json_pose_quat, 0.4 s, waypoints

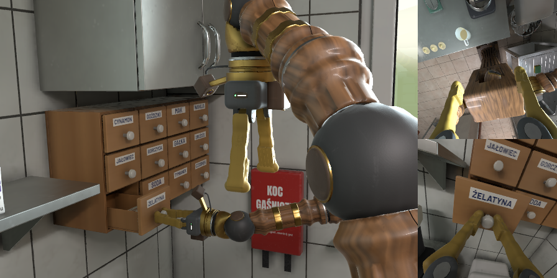R 687 -416 26, 100 0 0, 0 -100 0, 18. L 298 -27 256, 0 0 -100, 0 -100 0, 100. Camera 93 525 393, 44 -89 -15, -90 -44 -2
{"right": {"position": [0.687, -0.416, 0.026], "rotation": [0.000, -0.708, -0.002, -0.706], "gripper": 0.018}, "left": {"position": [0.298, -0.027, 0.256], "rotation": [0.001, -1.000, -0.001, 0.000], "gripper": 0.100}}

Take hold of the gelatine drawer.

{"right": {"position": [0.658, -0.415, 0.025], "rotation": [0.003, -0.708, -0.003, -0.706], "gripper": 0.000}, "left": {"rotation": [0.001, -1.000, -0.001, -0.001]}}
